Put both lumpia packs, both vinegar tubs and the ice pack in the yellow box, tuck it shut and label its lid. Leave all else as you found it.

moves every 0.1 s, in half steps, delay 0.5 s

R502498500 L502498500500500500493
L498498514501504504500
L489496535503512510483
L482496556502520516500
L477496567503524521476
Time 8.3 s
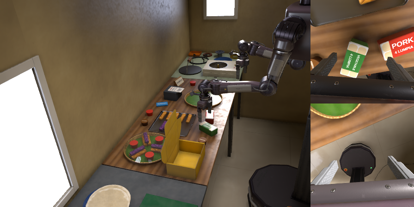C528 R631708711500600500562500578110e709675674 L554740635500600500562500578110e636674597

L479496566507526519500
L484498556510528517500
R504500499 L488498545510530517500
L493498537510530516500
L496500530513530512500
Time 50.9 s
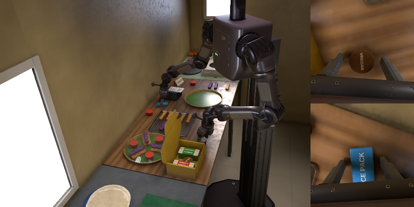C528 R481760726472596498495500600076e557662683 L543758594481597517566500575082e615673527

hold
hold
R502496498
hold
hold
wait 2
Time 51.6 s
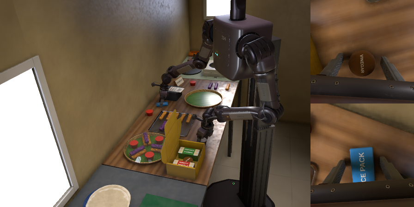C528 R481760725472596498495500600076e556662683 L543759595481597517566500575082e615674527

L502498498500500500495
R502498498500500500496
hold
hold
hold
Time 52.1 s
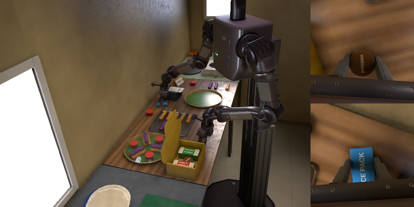C528 R481760725472596499495500600050e556662683 L543759594481597517566500575050e615674527

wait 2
R502474498 L502474498
R502450498 L502446498
R503436494 L502430498
R502432484 L495428491
R499438464500498498500 L476432472500504502500
R494450439e518520472 L454440451500508502500
R491462418500496498500e516524460 L445446444500510502500
R490470408500496498500 L445452444500508502500
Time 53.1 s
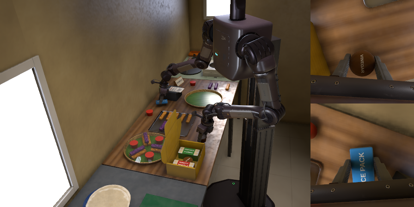C528 R481751725472596499495500600049e561662684 L543750594481597517566500575050e616673524

R493476402501496496500 L458464454500506502500
R497478403 L470474466500504502500
R499480403500496498500 L486486482
R501484401500496498500 L497494494
R503486402500496498500
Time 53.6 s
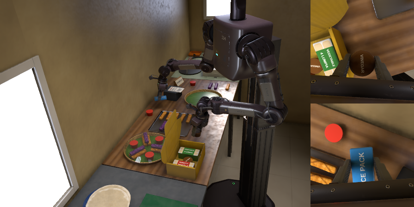C528 R479739708474597499493499600049e567667675 L531733583481596518571501571050e618672525

R504486400498496498500
R504486400498496498500
R505488402500496498500
R507492402500496500500
R510496400500494502500
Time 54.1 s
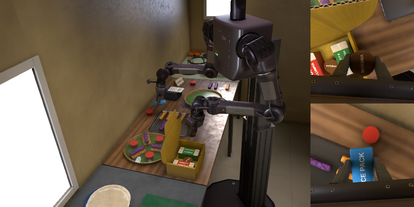C528 R478734681477597499490499599049e571672664 L527730578480596518572502570050e619672528

R514500399500492502500
R516506401497492504500
R515510409497492506500 L502498498500502500500
R515512419497490508500
R515510437497492506500 L502500500500500500500
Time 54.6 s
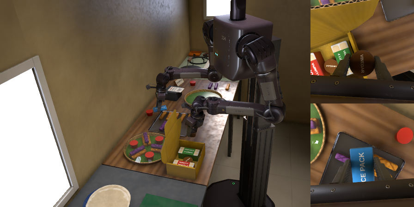C528 R479732653478597498485499599049e575674656 L526730578480596518572502570050e619672528

R512508455497494504500
R509504477
R505500493500498502500
hold
hold
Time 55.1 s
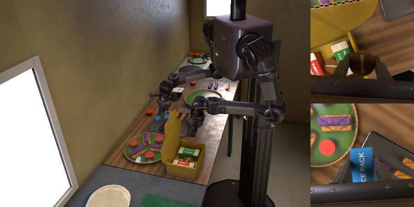C528 R483735630474596494478500597049e579672663 L527730578480596518572502569050e618672528

hold
hold
B499502497
B497509489
L504498499 B494520478
